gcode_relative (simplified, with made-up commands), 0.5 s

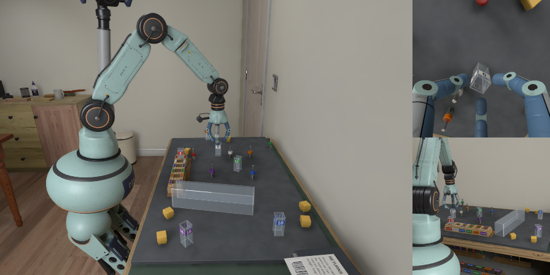R 442 153 88, 1 0 -100, 13 99 1, 40, tips 0 -28 146, 24 14 146, -24 14 146. Base. Camera 392 -961 529, 0 93 -36, 100 0 -2

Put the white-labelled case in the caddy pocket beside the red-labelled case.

G91 G1 X0.5 Y0.4 Z-17.0 A0.0 B0.0 C0.0 S25.9
M100 (thumb) 0.0 7.1 0.0
M100 (index) -6.2 -2.9 0.4
M100 (middle) 6.5 -3.4 0.0
